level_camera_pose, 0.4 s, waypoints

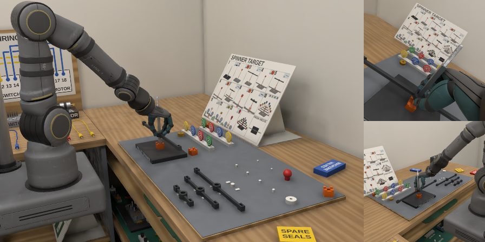R -87 404 1219, -8 96 28, 93 -4 38, 15, tips 12 24 104, 20 52 106, 5 51 105. Base. Camera 487, -1 29 96, 100 4 0
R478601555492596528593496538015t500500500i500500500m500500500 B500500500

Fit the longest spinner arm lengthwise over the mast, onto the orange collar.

R478605554492596528593497538001t503513496i499492498m500497499
